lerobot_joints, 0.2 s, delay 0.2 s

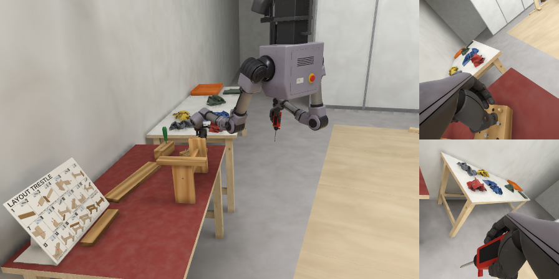R joints -15 1 127 -9 -76 15, 380 -301 181, 0 0 -100, 97 -26 0, 31, tips -7 20 121, 22 61 123, 5 70 125, -14 78 122, -32 66 110. L joints 23 -1 74 28 -68 -53, 587 181 99, 8 -1 -100, -67 74 -6, 16, tips 15 -31 124, 22 -63 125, 5 -62 125, -11 -40 66, -27 -37 59. Torso joints 578. Base. Camera -1009 1213 801, 78 -53 -34, -58 -81 -6
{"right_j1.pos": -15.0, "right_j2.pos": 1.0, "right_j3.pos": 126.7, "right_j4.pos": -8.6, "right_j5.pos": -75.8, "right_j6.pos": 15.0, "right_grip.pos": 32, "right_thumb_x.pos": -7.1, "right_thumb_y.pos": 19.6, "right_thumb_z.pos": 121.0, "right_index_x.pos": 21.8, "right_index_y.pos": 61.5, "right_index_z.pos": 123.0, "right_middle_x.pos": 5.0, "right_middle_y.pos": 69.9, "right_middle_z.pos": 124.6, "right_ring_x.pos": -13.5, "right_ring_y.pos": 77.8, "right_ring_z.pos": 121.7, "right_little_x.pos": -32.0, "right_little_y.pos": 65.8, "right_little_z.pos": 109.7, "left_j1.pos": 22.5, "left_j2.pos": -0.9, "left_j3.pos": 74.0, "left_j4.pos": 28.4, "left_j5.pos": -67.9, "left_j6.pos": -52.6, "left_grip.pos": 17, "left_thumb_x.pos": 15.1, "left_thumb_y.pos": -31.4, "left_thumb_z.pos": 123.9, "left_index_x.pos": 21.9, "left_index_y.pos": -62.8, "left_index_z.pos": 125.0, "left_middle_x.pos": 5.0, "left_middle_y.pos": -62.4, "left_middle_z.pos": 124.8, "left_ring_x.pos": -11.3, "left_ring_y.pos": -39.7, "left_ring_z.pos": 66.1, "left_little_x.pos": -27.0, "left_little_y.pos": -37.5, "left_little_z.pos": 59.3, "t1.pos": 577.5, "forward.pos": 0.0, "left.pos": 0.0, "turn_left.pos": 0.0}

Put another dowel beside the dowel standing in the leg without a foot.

{"right_j1.pos": -15.0, "right_j2.pos": 1.0, "right_j3.pos": 126.8, "right_j4.pos": -8.6, "right_j5.pos": -76.0, "right_j6.pos": 15.0, "right_grip.pos": 17, "right_thumb_x.pos": 9.9, "right_thumb_y.pos": 66.6, "right_thumb_z.pos": 104.7, "right_index_x.pos": 19.8, "right_index_y.pos": 39.8, "right_index_z.pos": 112.3, "right_middle_x.pos": 5.0, "right_middle_y.pos": 54.1, "right_middle_z.pos": 117.8, "right_ring_x.pos": -11.6, "right_ring_y.pos": 70.2, "right_ring_z.pos": 121.0, "right_little_x.pos": -28.0, "right_little_y.pos": 65.9, "right_little_z.pos": 109.6, "left_j1.pos": 23.5, "left_j2.pos": -3.4, "left_j3.pos": 69.1, "left_j4.pos": 24.4, "left_j5.pos": -62.2, "left_j6.pos": -50.9, "left_grip.pos": 17, "left_thumb_x.pos": 15.3, "left_thumb_y.pos": -30.5, "left_thumb_z.pos": 123.9, "left_index_x.pos": 21.8, "left_index_y.pos": -62.4, "left_index_z.pos": 125.1, "left_middle_x.pos": 5.0, "left_middle_y.pos": -62.4, "left_middle_z.pos": 124.8, "left_ring_x.pos": -11.5, "left_ring_y.pos": -40.1, "left_ring_z.pos": 65.5, "left_little_x.pos": -27.3, "left_little_y.pos": -37.4, "left_little_z.pos": 59.4, "t1.pos": 577.6, "forward.pos": -0.1, "left.pos": 0.1, "turn_left.pos": 0.0}
